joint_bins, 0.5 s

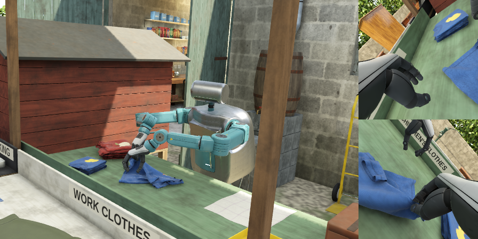R joints 96 29 -76 106 55 -75 50, 584 -41 91, 5 2 -100, 90 43 5, 0, tips 15 43 122, 19 57 125, 4 54 124. L joints 105 35 -85 78 81 -49 11, 701 135 101, 11 -8 -99, -82 56 -14, 34, tips 15 -22 124, 21 -71 126, 4 -71 125. Torso joints 167. Base. Camera 1478 1650 718, -55 -81 -20, -83 55 6

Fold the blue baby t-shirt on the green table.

133 110 123 118 130 130 127 0 128 128 128 128 128 128 128 128 128 128 128 128 128 128 128 128 90 128 128 128 128 128 128 128 128 128 128 134 125 116
